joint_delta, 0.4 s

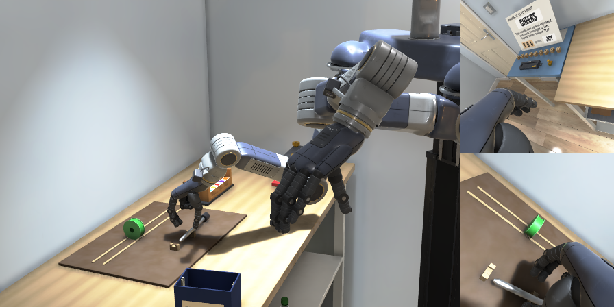R joints 42 26 -44 97 -10 -91 48, 510 -331 58, 0 0 -100, 67 -74 0, 36, tips 15 21 125, 24 73 125, 7 72 126, -10 40 66, -21 39 59. L joints -18 100 69 88 -64 -98 -65, 533 361 339, 0 0 -100, -100 0 0, 96, tips 15 12 123, 21 -106 124, 4 -106 125, -13 -107 122, -28 -104 102. Torso joints 577. Base. Camera 963 1092 682, -37 -89 -28, -92 39 -3

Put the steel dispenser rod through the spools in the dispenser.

R584460513561512505411500t500499500i500501500m500500500r500500499l500500500 L500500500499500500500500 B500500500
